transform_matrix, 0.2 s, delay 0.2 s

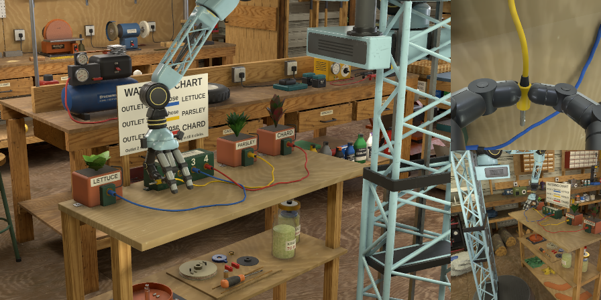R 442 584 71, -11 -3 -99, -94 -31 11, 6, tips 0 -17 157, 30 99 174, 0 12 159, -30 99 175. Base. Camera -1471 1230 735, 88 -40 -27, -41 -91 0
matrix: 0.310 -0.944 -0.108 0.442 -0.951 -0.309 -0.028 0.584 -0.007 0.111 -0.994 0.071; gripper: 0.006; thumb: 0.000 -0.017 0.157; index: 0.030 0.099 0.174; middle: 0.000 0.012 0.159; ring: -0.030 0.099 0.175
base: 0.000 0.000 0.000

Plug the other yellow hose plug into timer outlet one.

matrix: 0.005 -0.986 -0.166 0.445 -1.000 -0.005 0.002 0.568 -0.002 0.166 -0.986 0.079; gripper: 0.000; thumb: 0.000 0.003 0.144; index: 0.030 0.096 0.176; middle: 0.000 -0.019 0.137; ring: -0.030 0.098 0.175
